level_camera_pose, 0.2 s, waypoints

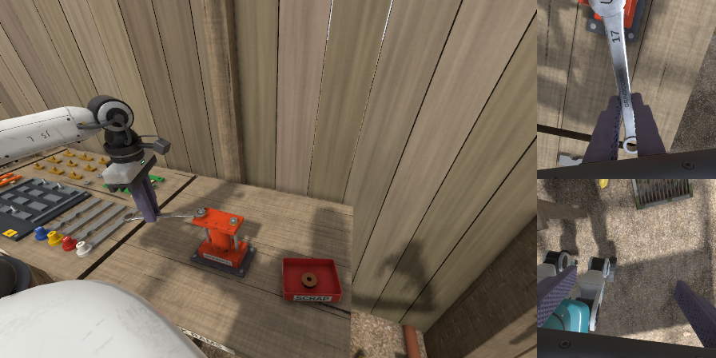R 354 184 -83, 0 100 0, 77 0 -64, 128. L -299 386 411, 0 100 0, 5 0 -100, 16. Base. Camera 546, 0 56 83, 100 0 0
R589546229500600500577500436128 L425596353500600500505500400016 B500500500

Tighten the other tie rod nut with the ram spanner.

L427596364501600500473500404000
